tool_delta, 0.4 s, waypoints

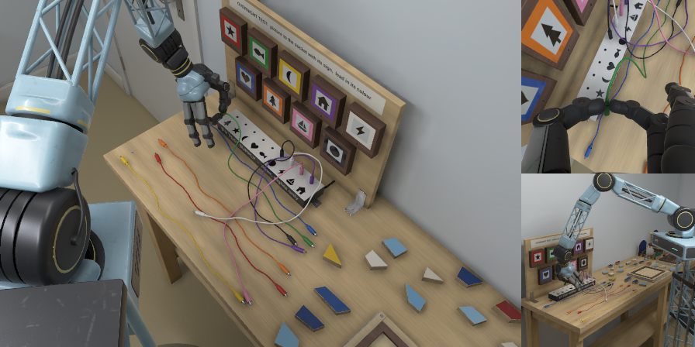R -113 1025 983, 51 85 -12, -48 17 -86, 4, tips 0 -16 158, 30 103 173, 0 11 161, -30 102 172. Base. Camera 1156, 0 80 60, 100 0 0

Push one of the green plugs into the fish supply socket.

R575491528506555483496t500515490i500499500m500476483r500499501 B500500500
